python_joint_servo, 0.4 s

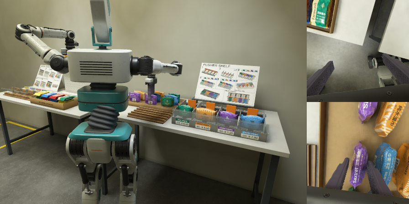R joints 79 41 -84 81 -98 87 -26, 534 -251 65, 0 0 -100, 92 -40 0, 46. L joints -23 126 35 107 123 -87 34, 396 332 292, 0 0 -100, 0 -100 0, 128. Torso joints 360. Base. Camera -1085 -339 531, 95 4 -30, 5 -100 2
right.servo_j([1.377, 0.716, -1.465, 1.421, -1.709, 1.527, -0.455])
right.gripper.move(0.046)
left.servo_j([-0.393, 2.193, 0.611, 1.872, 2.152, -1.522, 0.597])
left.gripper.move(0.128)
torso.move(0.360)
base.move(0.000, 0.000, 0.000)

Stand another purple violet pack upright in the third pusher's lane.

right.servo_j([1.377, 0.715, -1.465, 1.420, -1.709, 1.527, -0.456])
right.gripper.move(0.038)
